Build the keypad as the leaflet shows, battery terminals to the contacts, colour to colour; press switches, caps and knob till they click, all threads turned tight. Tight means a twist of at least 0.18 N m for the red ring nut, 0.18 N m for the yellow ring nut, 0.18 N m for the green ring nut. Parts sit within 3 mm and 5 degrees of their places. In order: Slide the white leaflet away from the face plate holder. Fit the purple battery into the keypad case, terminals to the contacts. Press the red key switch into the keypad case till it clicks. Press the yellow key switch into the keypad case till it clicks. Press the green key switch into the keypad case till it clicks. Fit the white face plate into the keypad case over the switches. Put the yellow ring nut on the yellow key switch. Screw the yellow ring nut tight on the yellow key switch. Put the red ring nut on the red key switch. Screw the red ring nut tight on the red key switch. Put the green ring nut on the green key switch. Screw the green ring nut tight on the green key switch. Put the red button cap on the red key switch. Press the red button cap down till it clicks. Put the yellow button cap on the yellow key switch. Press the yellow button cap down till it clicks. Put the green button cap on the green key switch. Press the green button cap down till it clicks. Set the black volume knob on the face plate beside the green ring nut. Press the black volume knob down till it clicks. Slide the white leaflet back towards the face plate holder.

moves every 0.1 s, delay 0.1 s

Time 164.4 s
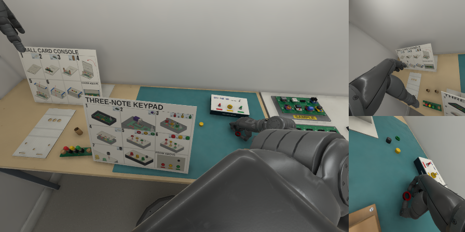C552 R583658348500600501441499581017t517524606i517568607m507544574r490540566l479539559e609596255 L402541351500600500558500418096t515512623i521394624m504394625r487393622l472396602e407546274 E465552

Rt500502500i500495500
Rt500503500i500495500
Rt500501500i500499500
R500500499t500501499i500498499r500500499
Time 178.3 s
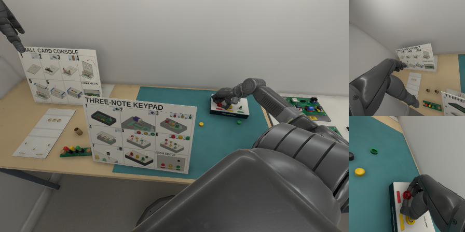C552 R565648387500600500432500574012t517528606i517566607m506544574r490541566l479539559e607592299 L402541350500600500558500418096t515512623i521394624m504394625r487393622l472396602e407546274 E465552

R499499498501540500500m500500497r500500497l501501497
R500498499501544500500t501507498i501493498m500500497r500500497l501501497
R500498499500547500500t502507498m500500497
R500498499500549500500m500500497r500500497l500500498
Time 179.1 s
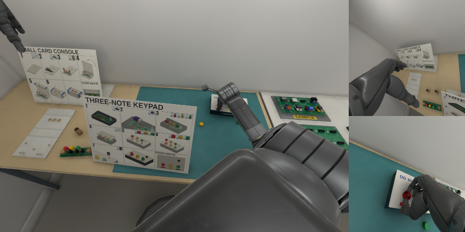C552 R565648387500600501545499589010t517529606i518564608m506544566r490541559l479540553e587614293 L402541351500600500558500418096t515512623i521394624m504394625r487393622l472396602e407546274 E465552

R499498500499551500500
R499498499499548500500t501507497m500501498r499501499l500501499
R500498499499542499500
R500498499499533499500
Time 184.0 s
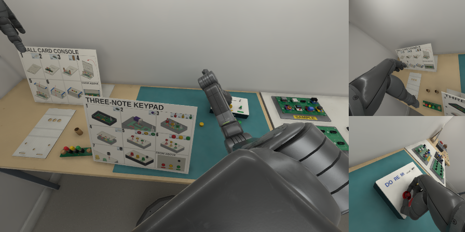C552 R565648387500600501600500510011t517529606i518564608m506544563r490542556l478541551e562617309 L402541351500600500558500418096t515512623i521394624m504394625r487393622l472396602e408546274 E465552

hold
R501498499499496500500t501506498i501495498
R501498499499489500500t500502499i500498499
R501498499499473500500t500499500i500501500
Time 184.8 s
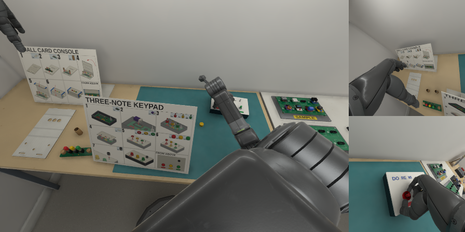C552 R565648388500600500577500564014t518526607i517566608m506545562r489542556l478542551e574617302 L402541350500600500558500418096t515512623i521394624m504394625r487393622l472396602e408546274 E465552

R499499499500448500500t499498499
R499499499499448500500t500500499m500499504r500499504l500500502
R499499499499448500500t500501500m500499506l501498505
R499499499500449500500
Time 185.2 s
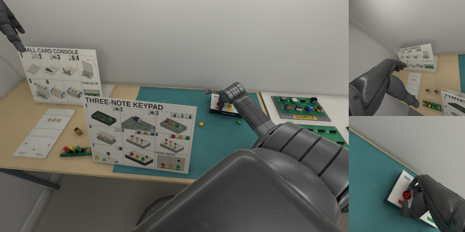C552 R565649388501600500514500599017t517525606i517568608m506544564r490542558l478542552e595608294 L402541351500600500558500418096t515512623i521394624m504394625r487393622l472396602e407546274 E465552

R499499499500450501500m500499504r500500502
R499498499500454501500r500500502
R499498500500459501500i499500500m500500501
R499498500500466501500r500499501
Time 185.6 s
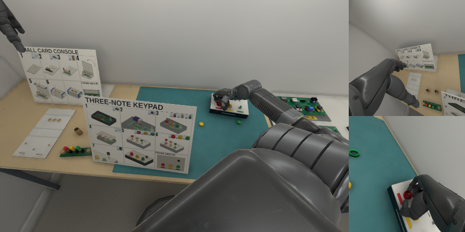C552 R565648388501600500454500589016t517525607i517569608m506543569r490541561l478540555e609591297 L402541350500600500558500418096t515512623i521394624m504394625r487393622l472396602e407546274 E465552

R499498500500475501500
R499498499500486500500
R500498498500494500500m500500502r500500502l500500501
Rm500500503l500500502
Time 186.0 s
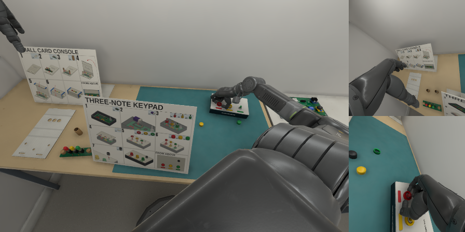C552 R564648388500600500425500566016t517526607i517568608m506544570r490540562l479540556e610586302 L402541350500600500558500418096t515512623i521394624m504394625r487393622l472396602e407546274 E465552

Rm500500504r500500502
R499499500t500503500i500497500m500500503r500500503l501499503
R499499501500502500500t501505500i501495500
R500499502500503500500i501495500
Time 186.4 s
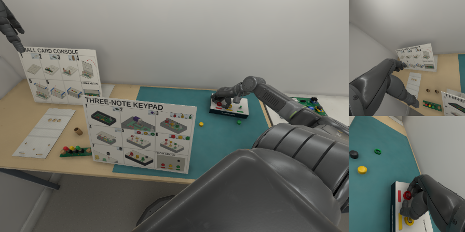C552 R564648388500600500424500565015t517526607i517568608m506544573r490540564l478540558e609586303 L402541350500600500558500418096t515512623i521394624m504394625r487393622l472396602e407546274 E465552

R500499501500505500500t500499500i500499500
R500499500501510500500t500501498i500498498m500500499r500500499l500500499
R500499499501520500500t500505497i501495497m500500497r500500497l500500498
R500499498500529500500t500508497i501493497l501500497e501509487
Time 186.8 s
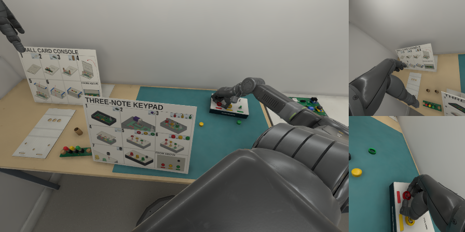C552 R565648389500600500433500574012t518527606i518565607m506544573r490540565l479539559e610586302 L402541350500600500558500418096t515512623i521394624m504394625r487393622l472396602e407546274 E465552

R499498498500536500500i501494498m500500497r500500497
R500498499500541500500t501508498i501493498m500500497r500500497l501501497e485530485
R500498499500545500500m500500497
R500498499500549500500m500500497r500500497l500500498
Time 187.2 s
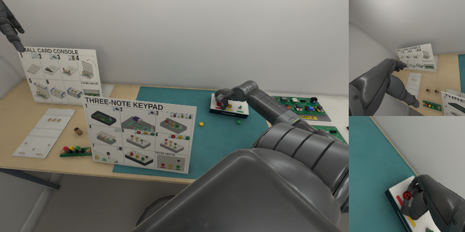C552 R565649389500600500480500598010t517529606i518564607m506544569r490540562l479540556e607593296 L402541350500600500558500418096t515512623i521394624m504394625r487393622l472396602e407546274 E465552

R499499499501551499500t501508497m500500497r500501497l500500498
R499499500501552499500
R499499500500552500500m500500497r500501497l500501498
R499499500500552500500
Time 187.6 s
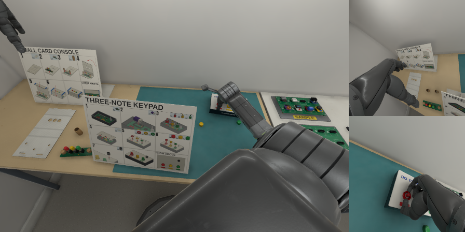C552 R565649388500600501550499586010t517529607i518564608m506544566r490541559l479540553e592610296 L402541351500600500558500418096t515512623i521394624m504394625r487393622l472396602e407546274 E465552

R499499500499552499500e450514529
R499498500499550499500m500501498r500501499l500501499
R499498500499544500500
R499498499499534500500
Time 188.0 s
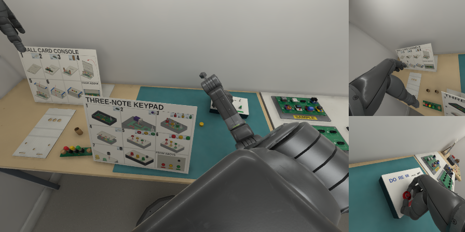C552 R565649388500600501595500531011t517529607i518564608m506544563r490542557l478541552e572616306 L402541351500600500558500418096t515512623i521394624m504394625r487393622l472396602e408546274 E465552

R500498499499519500500
hold
hold
R500498499500500500500
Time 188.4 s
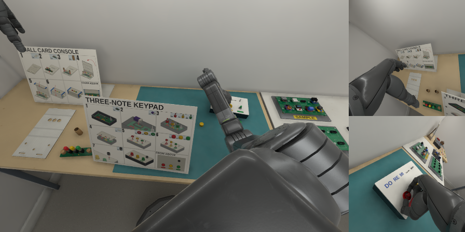C552 R565649388500600500600500507011t517529607i518564608m506545563r490542556l478541551e563616311 L402541350500600500558500418096t515512623i521394624m504394625r487393622l472396602e408546274 E465552

hold
hold
R500499499499496500500t502506498i501495498r500501499
R500499499500490500500t500502499i500498499r500501500
R501499500500475500500t500499500i500501500r500499500e525500486
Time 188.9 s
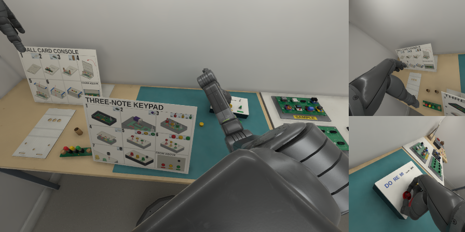C552 R565649388500600501600500508011t517529607i518564608m506545563r490542556l478541551e563616311 L402541350500600500558500418096t515512623i521394624m504394625r487393622l472396602e408546274 E465552

R502499500499462500500t499498500i500501500r500499500
R502499499499455500500t499498500i500502500
R501499498500453500500t499498500i500502500
R501499498500453500500t499498499i500503500e548484477
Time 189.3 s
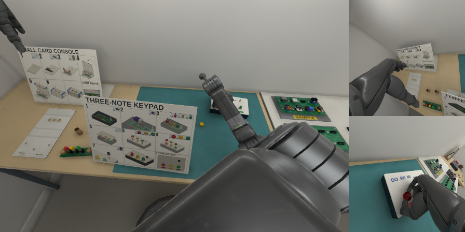C552 R565649388501600500584500554014t517526607i518566608m506545563r490542556l478541551e576616304 L402541350500600500558500418096t515512623i521394624m504394625r487393622l472396602e408546274 E465552

R500499499500453500500t499498499
R499499499500453500500
R499499499500452500500t500501500
R499499499499453501500
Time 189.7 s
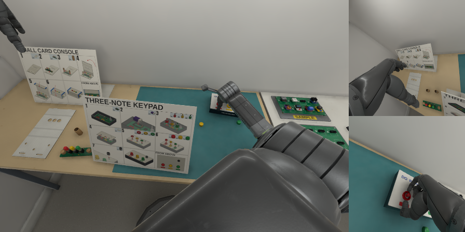C552 R565649389501600500540499592017t516524606i518568608m506545563r490542556l478541551e594608296 L402541351500600500558500418096t515512623i521394624m504394625r487393622l472396602e407546274 E465552

R499499499499455501500
R499499499500463501500
R500499499500472501500i499500500
R500499499500485500500
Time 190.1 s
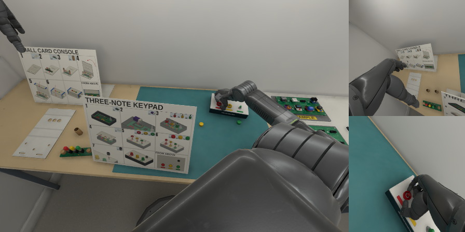C552 R564649389501600500470500596016t516525606i518568608m506545563r490542556l478541551e608593297 L402541350500600500558500418096t515512623i521394624m504394625r487393622l472396602e407546274 E465552

hold
R500499499500499500500m500499503r500499502l500499501
R500499499
Rl500500501
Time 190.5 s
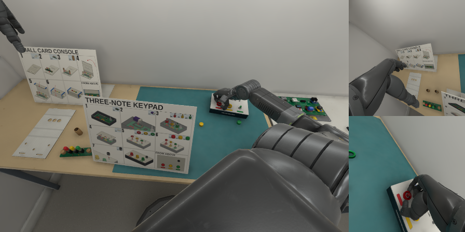C552 R565649389501600500458500591016t516525606i517568608m506544563r490541557l478541551e610589298 L402541350500600500558500418096t515512623i521394624m504394625r487393622l472396602e407546274 E465552

Rt501503500i500497500m500500510r500499508l501498508
R499499500500501500500t501505500i500495500m500500509
R499499500500503500500i501495500
R499499500500505500500t500499500i500499500
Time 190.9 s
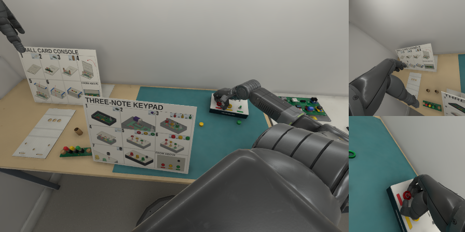C552 R565649389501600500458500591012t517527607i517566608m506543573r491540564l479539558e610589298 L402541350500600500558500418096t515512623i521394624m504394625r487393622l472396602e407546274 E465552

R500499499500511500500t500502498i500498498m500500499r500501500l500501499
R500499499500526500500t501506497i501495497m500500497r500500497l501500497
R500499499501541500500t501508497i501494497l501500497
R499498499501551500500m500500497r500500497l501500497
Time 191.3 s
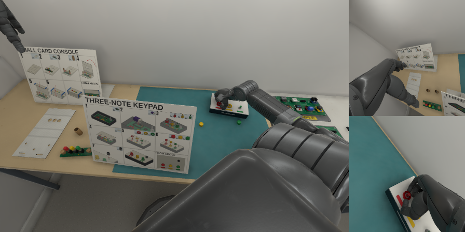C552 R565649389500600499476501597011t517528606i518564607m506544573r490540565l479539559e607594296 L402541350500600500558500418096t515512623i521394624m504394625r487393622l472396602e407546274 E465552

R499497499501555500500t502507498i501494498m500500497r500500497l501500497
R499497499501557500500m500500497
R499498500500556499500m500500497r499500497l500500498
R499498500500556499500e447518530
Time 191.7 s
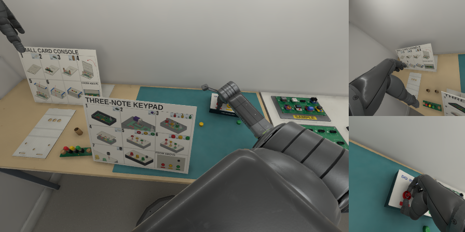C552 R565649389499600500551500586010t517529606i518564607m506544569r491540561l480539555e590610297 L402541350500600500558500418096t515512623i521394624m504394625r487393622l472396602e407546274 E465552

R499498500500555499500t501507497m500500497r500501497l500501498
R499497500500548500500
R499497500500539500500m500500497r500501498l500501498
R500497500500522499500
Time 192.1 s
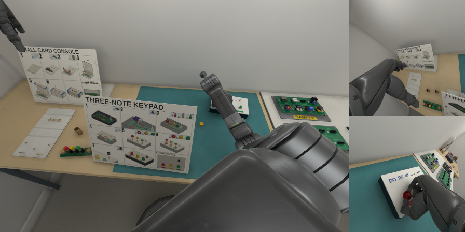C552 R565649388500600501596500527010t517529606i518564607m506544565r491540558l479540553e569616309 L402541351500600500558500418096t515512623i521394624m504394625r487393622l472396602e408546274 E465552

R500497499500509499500
Ri501493497m500501499r500501499l500501499
hold
R501498499499499500500t501505498i501494498
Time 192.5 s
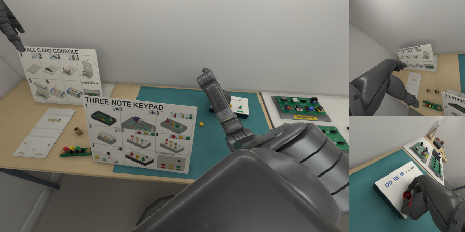C552 R564649388501600501600499507010t517529606i518564607m506544563r490541557l479541551e563616312 L402541350500600500558500418096t515512623i521394624m504394625r487393622l472396602e408546274 E465552

R501498499500496500500t500502499i500498499
R501497499500491500500t500499500i500501500m500499501r500499501l500499501
R501498500500477500500i500501500
R502499500500463500500t499498500i500502500e537498480
